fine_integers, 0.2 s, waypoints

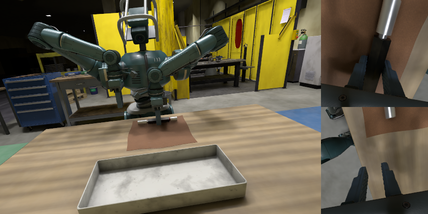R 275 -154 957, 1 0 -100, 100 -9 1, 25. L 344 8 875, -1 0 -100, -99 11 1, 26. Base. Camera 1004 -79 1172, -93 14 -33, 18 98 -9
27548,-15380,95720,23155,21150,91,2476,34387,760,87463,20960,-23335,-43,2641,0,0,0

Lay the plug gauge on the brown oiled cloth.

27529,-15340,95815,23124,21156,37,2476,34397,754,87112,21103,-23402,1,3641,19,-47,1
